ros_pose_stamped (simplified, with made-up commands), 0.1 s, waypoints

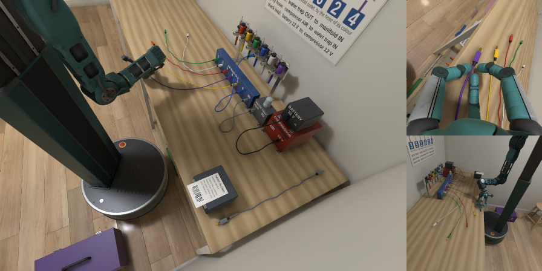R 129 379 779, -22 73 -64, 73 56 39, 14, tips 0 -16 152, 14 8 152, -12 7 152. Base. Camera 441 -419 1432, 3 55 -84, 99 9 9
pose: {position: {x: 0.1289, y: 0.3790, z: 0.7792}, orientation: {x: -0.332, y: -0.843, z: -0.332, w: 0.262}}
gripper: {position: 0.0143}
thumb: {thumb_x: 0.0000, thumb_y: -0.0160, thumb_z: 0.1516}
index: {index_x: 0.0139, index_y: 0.0081, index_z: 0.1516}
middle: {middle_x: -0.0124, middle_y: 0.0071, middle_z: 0.1519}
base: {forward: 0.0000, left: 0.0000, turn_left: 0.000}

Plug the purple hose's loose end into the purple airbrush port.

pose: {position: {x: 0.1288, y: 0.3794, z: 0.7828}, orientation: {x: -0.326, y: -0.846, z: -0.330, w: 0.265}}
gripper: {position: 0.0313}
thumb: {thumb_x: 0.0000, thumb_y: -0.0256, thumb_z: 0.1523}
index: {index_x: 0.0200, index_y: 0.0116, index_z: 0.1520}
middle: {middle_x: -0.0204, middle_y: 0.0119, middle_z: 0.1529}
base: {forward: 0.0001, left: 0.0000, turn_left: 0.000}
